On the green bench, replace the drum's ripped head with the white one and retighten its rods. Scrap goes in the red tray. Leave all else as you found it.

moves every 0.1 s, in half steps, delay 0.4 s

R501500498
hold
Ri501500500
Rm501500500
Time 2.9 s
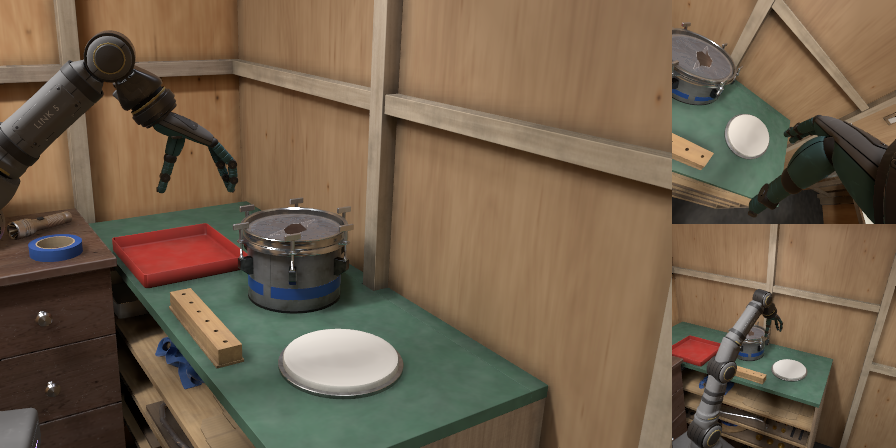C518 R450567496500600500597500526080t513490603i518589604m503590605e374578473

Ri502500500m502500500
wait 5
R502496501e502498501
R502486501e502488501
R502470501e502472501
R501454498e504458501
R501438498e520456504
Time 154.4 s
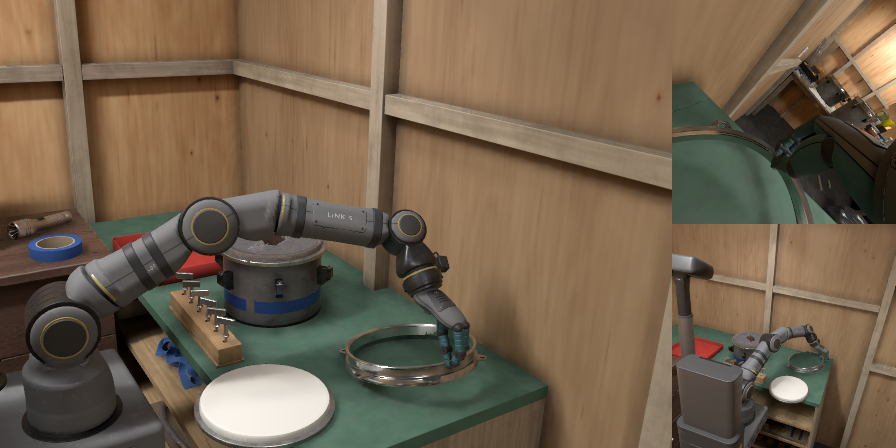C518 R549637490503600494552493415000t513536604i519545605m506545605e454586501

R504526493513500506500t502520490i498491496m499490494
Rt501500500i500499500m501500500
Rt500499500i500501500m500501500
Rt500499500i500501500m501501500
Rt500499499i500502499m500502499
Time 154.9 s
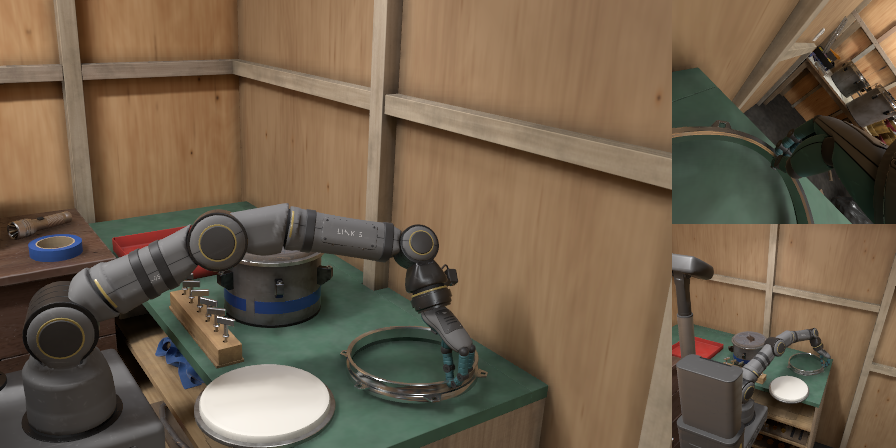C518 R550644488497600505552506415000t512536604i519545605m504545605e458590497

Rt500498500i500502500m501502500
Rt500491500i500508500m501508500
Rm501506500
Ri501504500m500504500
hold
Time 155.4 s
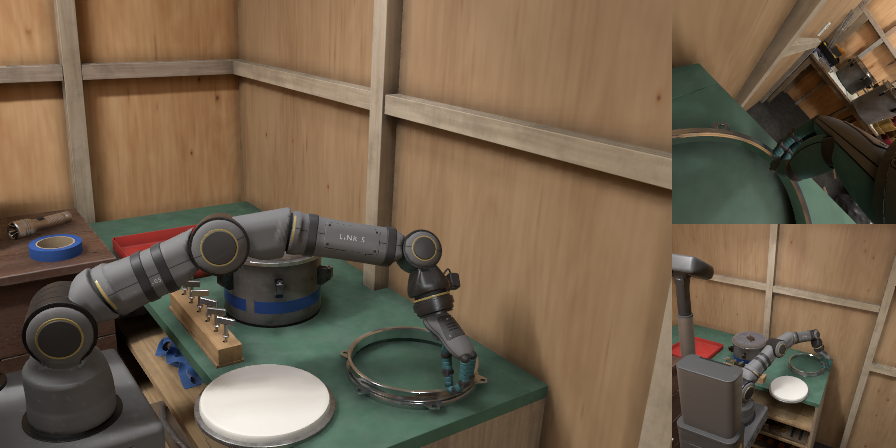C518 R550645488496600507552508415003t512532604i519548605m505548605e458590496

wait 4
R500500500
hold
hold
R500476500
R497450501499496502500t500497500i500503500m500504500
R481426507496480507500t500491500i500509500m500509500
R459414516491460516500i500509500m500509500
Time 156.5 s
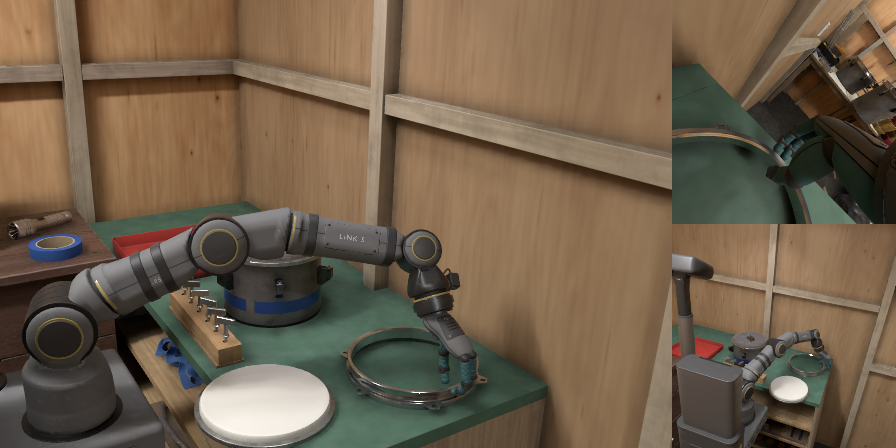C518 R550645488496600507552508415017t512524604i520554605m505554605e458591497

R433404525484438522500
R416396532481424527500
R406394539478416531500
R397400545478412531500
R394408550475412532500
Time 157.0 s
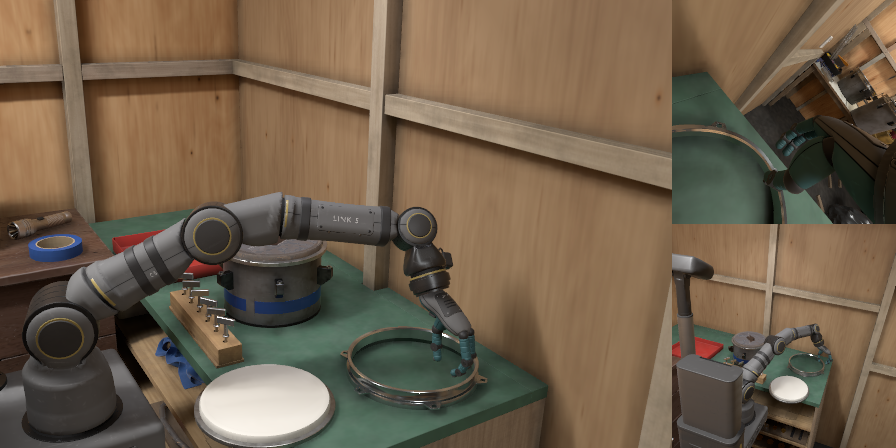C518 R545632490489599501565508425034t512516604i520563605m505563605e453582496

R388418554474412529500t501499500
R385428557472412529500
R381438562472410529500
R380446564471410526500
R379454568471410526500
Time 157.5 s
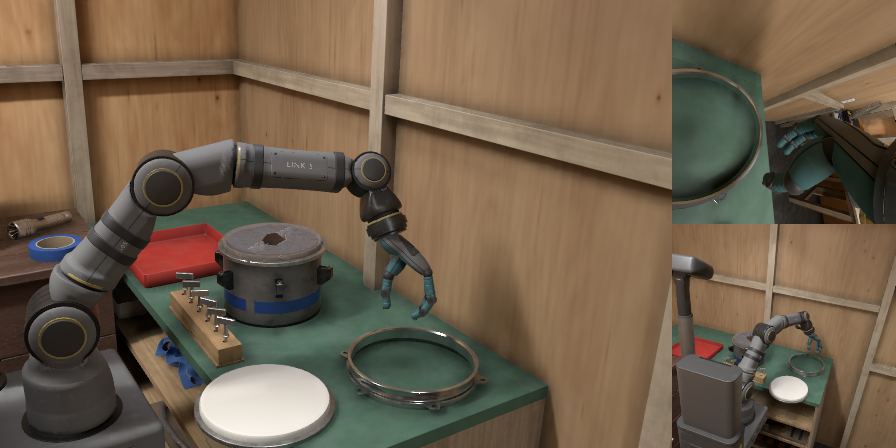C518 R525612498477594475595516472036t512515604i520564605m505564605e434564495

R377462569469412524500
R376470571469412524500
R375476573468412521500
R377484574468412521500
R379490576467410519500
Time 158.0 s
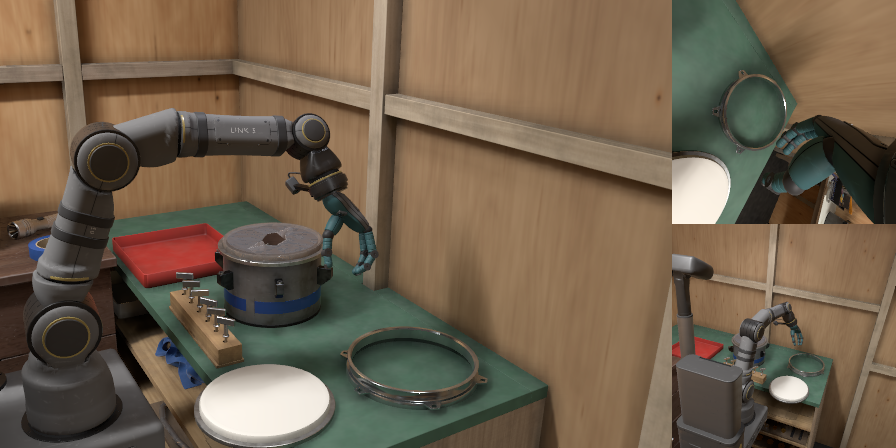C518 R501601510487582444591532527037t513515604i520564605m505564605e415555490

R381496575467410519500
R383502576465410516500
R386508574465412516500
R390514574464412514500
R396518574465412512500
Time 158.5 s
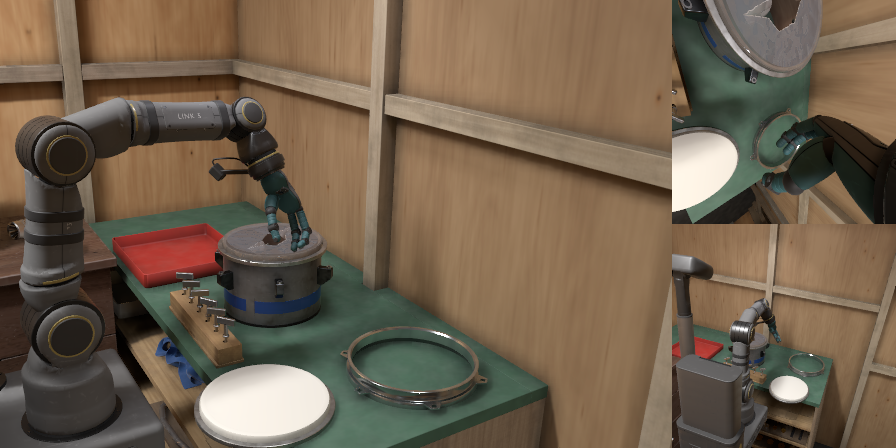C518 R477597524518567428556553564037t513515604i520564605m505564605e401553485

R403520572465412510500
R408524569465410510500
R415528567464410507500
R422532565464410507500
R431534564465412505500
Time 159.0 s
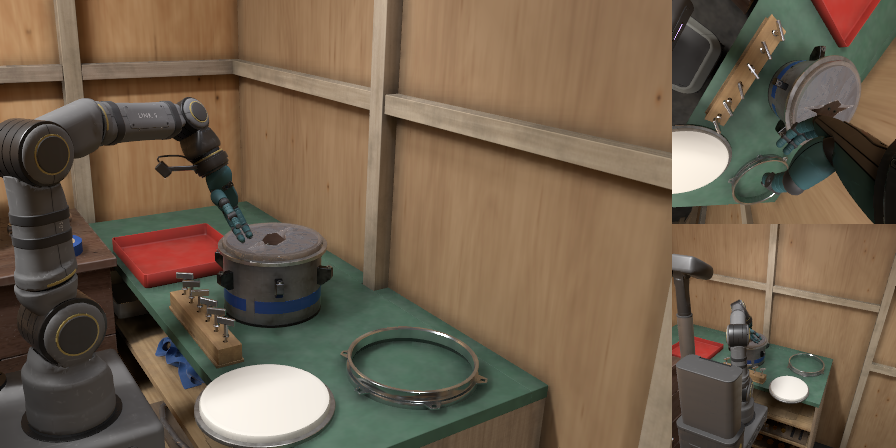C518 R457599539556553437508573568037t513515604i520564605m505564605e396553482

R440536563465412503500
R451536560466410502500
R461538557466410500500
R471536552466414500500
R481536544469424498500
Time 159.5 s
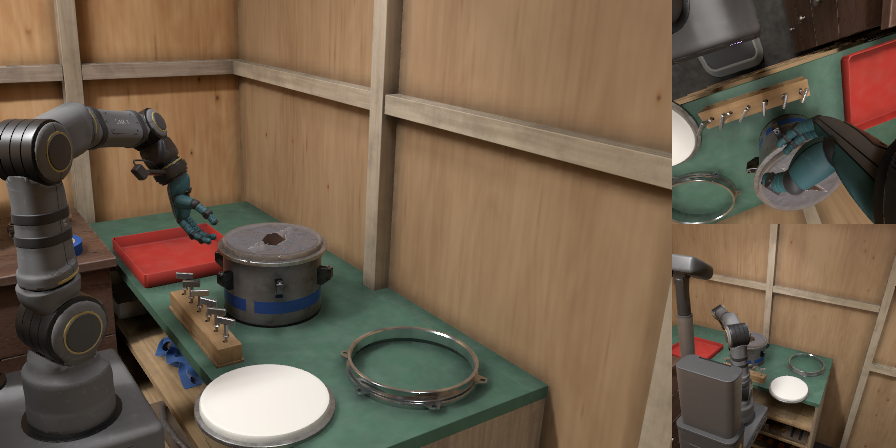C518 R442605553585543469470587540037t513515604i520564605m505564605e397553484

R498530537477440499500
R514526528485460500500
R518518516492478499500
hold
hold
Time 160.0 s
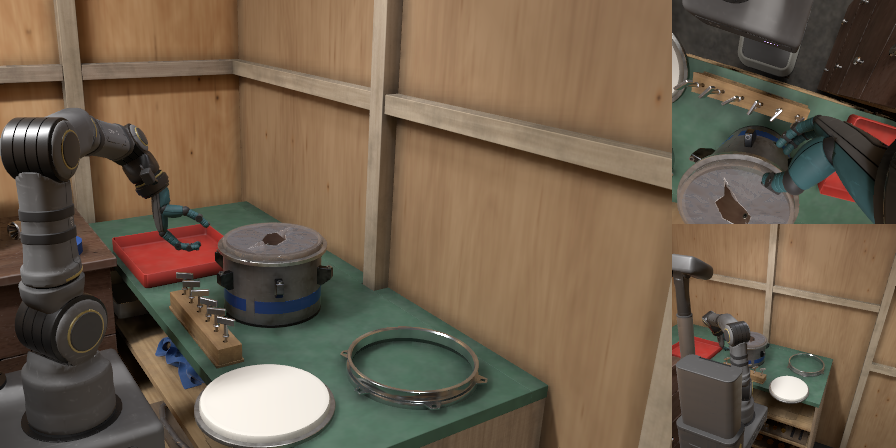C518 R436612565591541511459591499037t513515604i520564605m505564605e399553487

hold
hold
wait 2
R503498497
hold
hold
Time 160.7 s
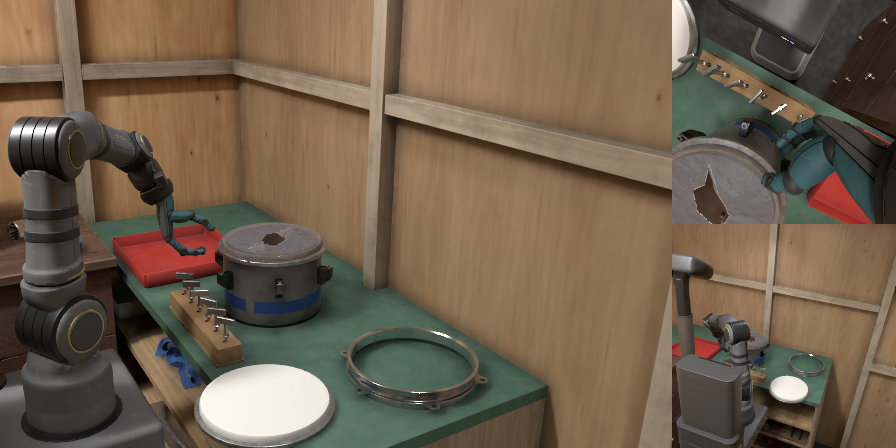C518 R438615567590541518460591492037t513515604i520564605m505564605e400553489

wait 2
R518506504
R534512507
R542518507
R538516506
R524510504
hold
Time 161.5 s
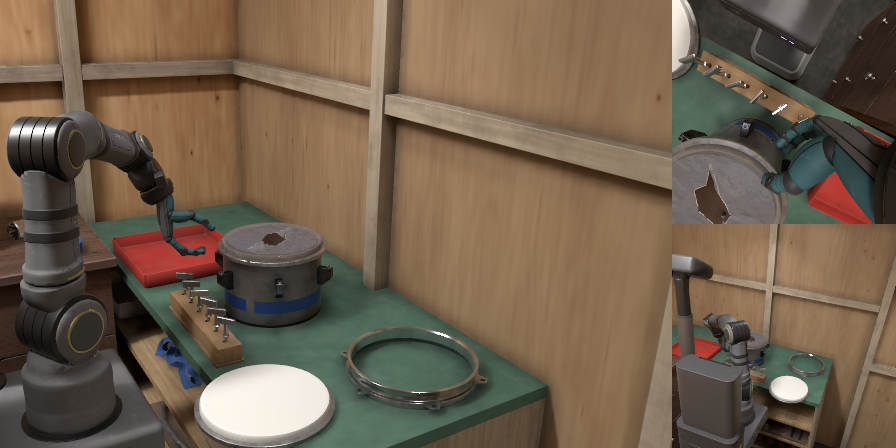C518 R439615567590541518460591492037t513515604i520564605m505564605e400553489

R506500500
R504500499t500503500i500498500m500498500
Rt500505500i500496500m500495500
Ri500496500
Rt500504500i500496500m500495500
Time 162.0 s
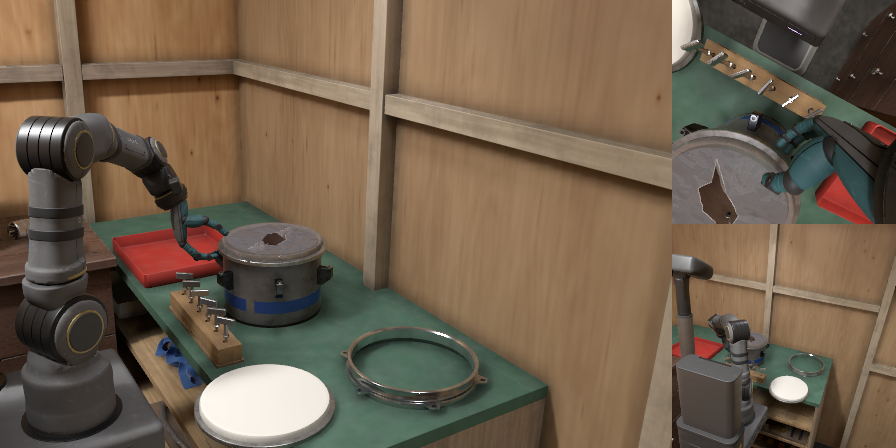C518 R445617569590541518460591492037t513515604i520564605m505564605e402553491

Rt500504500i500496500m500495500
Ri500496500m500495500
Rt500504500i500496500m500495500
Rt499504500i500496500m500495500
Rt499499500i500496500m500501500
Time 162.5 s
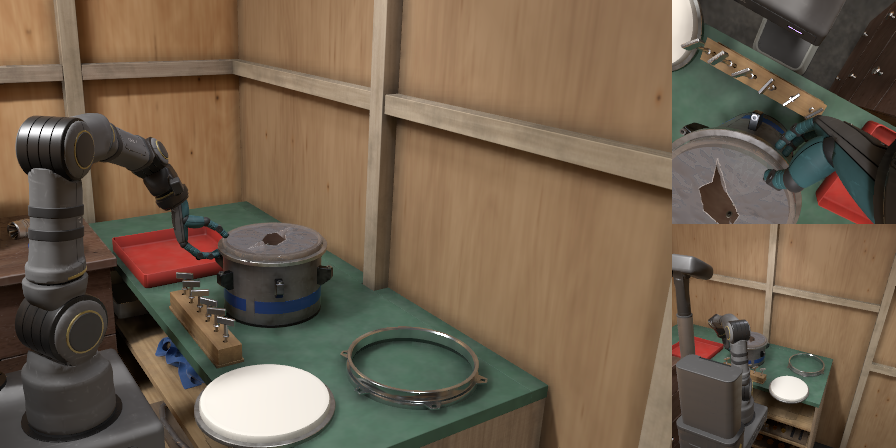C518 R445617569590541518460591492026t513520604i520559605m505558605e402553491

Rt500506498i499498499m500496498
Rt502523492i498491497m500489495
Rt504536483i497484494m499482491
Rt505537480i497482493m499480490
R502492501501500504500t505536480i498480492
R502484501499500508500t506535481m501479489
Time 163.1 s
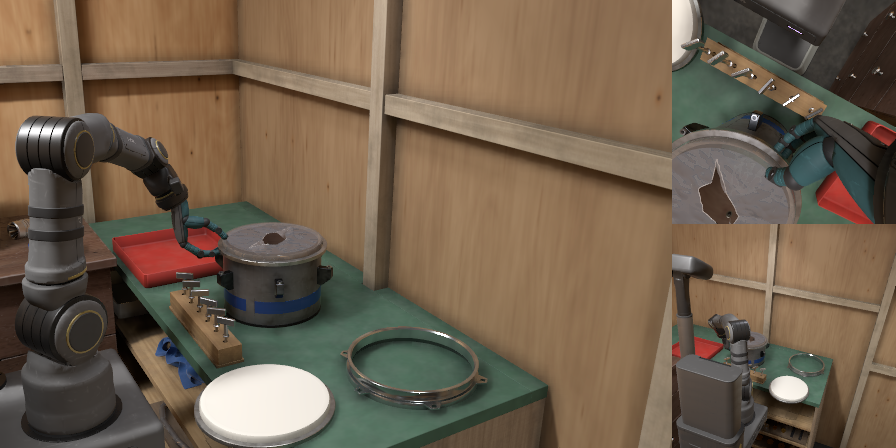C518 R445617569590541518460591492017t513524604i520554605m506554605e402553491

R502478501498500512500
R504476499498500514500
R504476499497500516500
R506474500497500516500
R508472501497500516500
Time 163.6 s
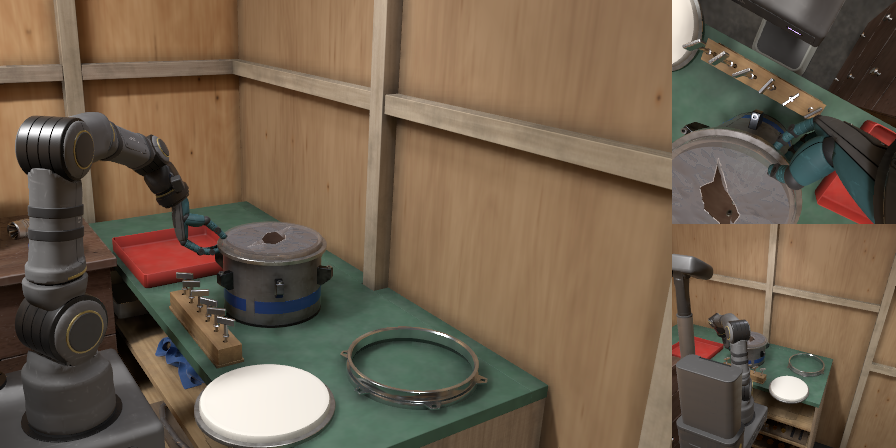C518 R445615569588543518458590491014t513526604i524553605m502553605e402553491

R515470500496500518500
R520466502496500518500
R526464504496500518500t505536480i493480491
R522466505498500506500
R514472502503500490500
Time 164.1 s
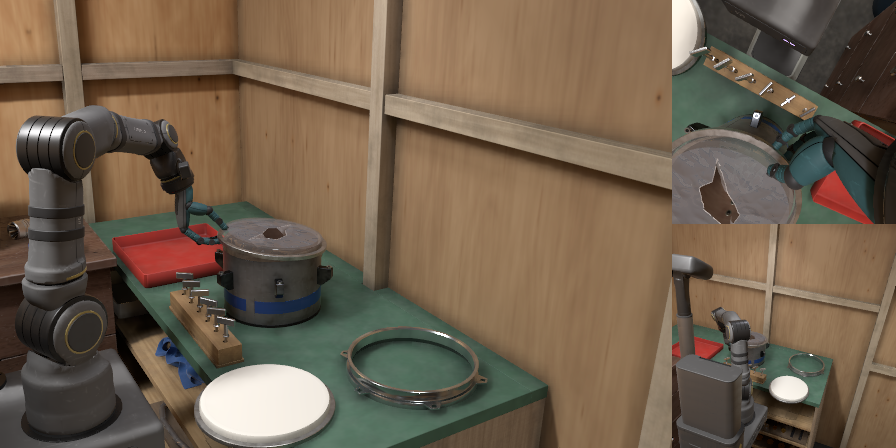C518 R446610569584552517449586490014t513526604i524553605m502553605e402553491

R508476501505500478500t507537479i489481490m502479488
R504478499507500473500
R503478499505500472500
R501478498505500470500t509538478i494483492m500482491
R501480498505500472500
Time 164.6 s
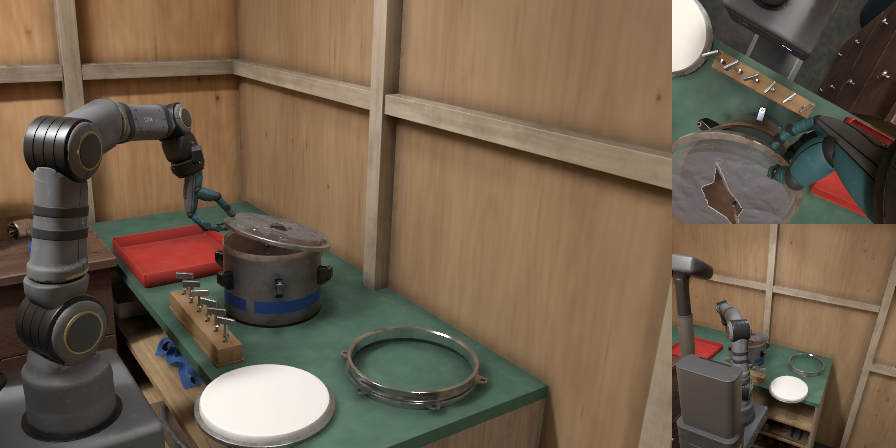C518 R449604569583552517449585490014t511525604i525550604m503552605e403553492

R502482501506500475500i498484493m500484492
Rt501537479i502484494m502487493
Rt496535480i502482492m501489494
Rt493535480i499481492m498491496
hold
